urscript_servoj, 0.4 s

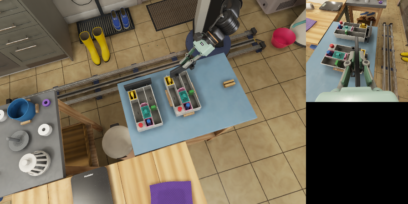R joints 14 91 60 78 -43 -53 -123, 736 -295 165, 46 -68 -57, -83 -56 0, 10. Torso joints 651. Base. Camera 1183 -360 882, -34 -9 -94, -7 100 -7
servoj([0.2386, 1.5927, 0.060, 0.078, -0.7542, -0.9283, -2.1542])
rq_move(228)
set_torso([0.651])
set_base([0.000, 0.000, 0.0000])

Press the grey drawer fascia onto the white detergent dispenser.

servoj([0.2666, 1.5037, 0.065, 0.083, -0.8971, -1.0247, -1.9012])
rq_move(254)
